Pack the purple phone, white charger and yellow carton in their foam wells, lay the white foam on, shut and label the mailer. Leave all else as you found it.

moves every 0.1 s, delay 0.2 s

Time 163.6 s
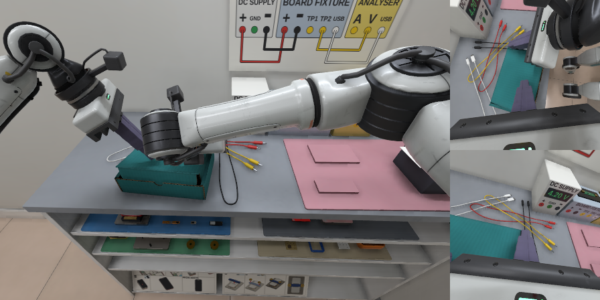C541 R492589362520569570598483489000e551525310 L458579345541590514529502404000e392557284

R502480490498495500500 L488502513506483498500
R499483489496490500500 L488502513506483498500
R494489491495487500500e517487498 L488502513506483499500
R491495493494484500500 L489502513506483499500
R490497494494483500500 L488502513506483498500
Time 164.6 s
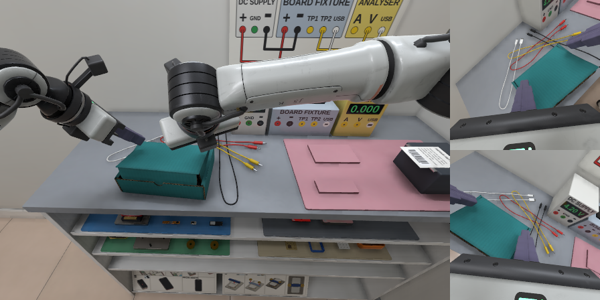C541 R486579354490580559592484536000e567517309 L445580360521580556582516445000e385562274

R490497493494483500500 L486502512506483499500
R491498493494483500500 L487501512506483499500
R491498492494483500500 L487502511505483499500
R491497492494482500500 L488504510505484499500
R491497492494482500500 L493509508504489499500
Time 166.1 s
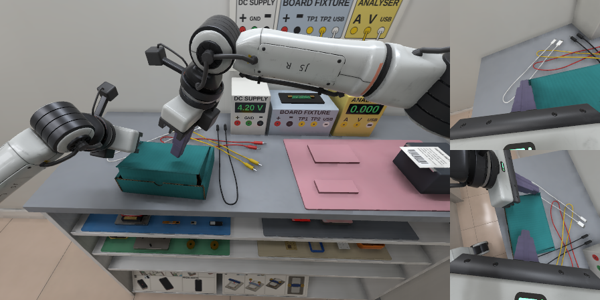C541 R471578345462591519544500590000e569525311 L436589369496569572598517489000e388570273

R500506499
R500512496
R499514496
R499512498
R499510498
R499509498
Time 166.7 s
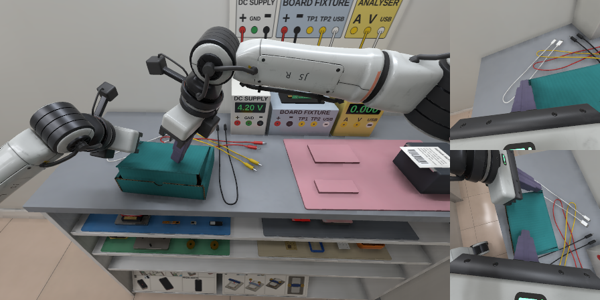C541 R471583343462591519545500589000e569527311 L436589369496569572598517489000e387570273

R498512497
R498515496 L500509500
hold
R498504498
hold
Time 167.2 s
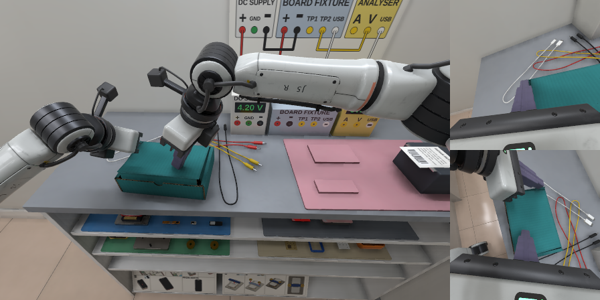C541 R471586343462590520545499589000e569528311 L436589369496569572598517489000e387570272

hold
R498506498
R498508498
R498510498
R498510498
R498510498
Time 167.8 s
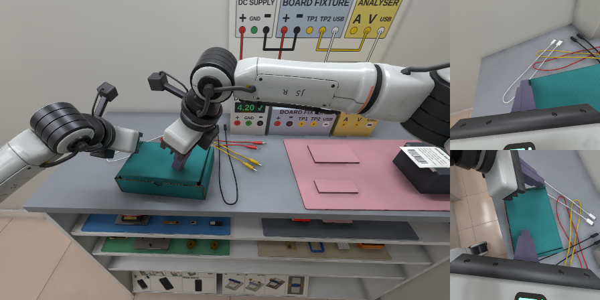C541 R471588342462590520545499589000e569529311 L436589369496569572598517489000e387570273

R498510498
R498512498
R498513498
hold
hold
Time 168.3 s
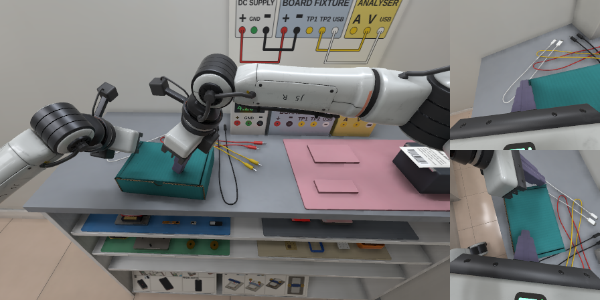C541 R471590342462590520545499589000e570530311 L436589369496569573598517489000e387570273

R499505500 L499505500
R500500501 L499499500
R502493502499500499500 L497491500
R508485504501502498500 L496484499499502500500
R522483507503505494500 L499484495499509499500
R536486510504508489514e509476495 L501490492498515499500
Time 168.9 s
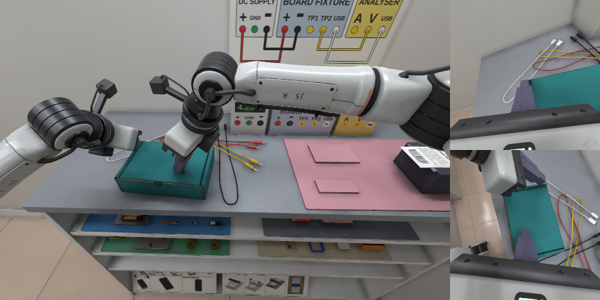C541 R472588342463591519545500589000e570528311 L436587368496570571598517488000e387568273

R544488513505510487506 L503494490498517498500
R546487514506510486507 L503495489499518498500
R547487514506510486500 L504496489498518498500
R547487514506511486500 L503496489498518497500
R549490513505511486500 L503496489498518497500
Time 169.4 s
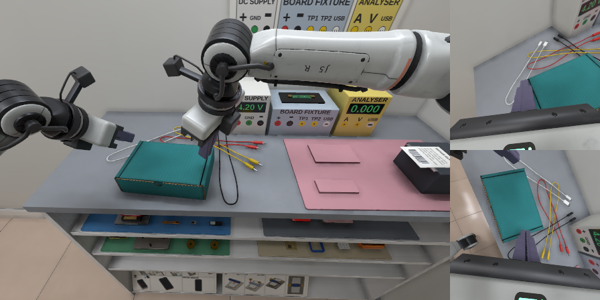C541 R493580349486594532557481580014e575516308 L437582363518572567591514461000e379564266

R549492511505511486505 L502496488498518498500
R550495511506511486500 L503496488498518498500
R550496511506511486503 L502497488498518498500
R550497511505510486500 L501496488498518498500
R550496510505510486500e505492496 L502496487498518498500
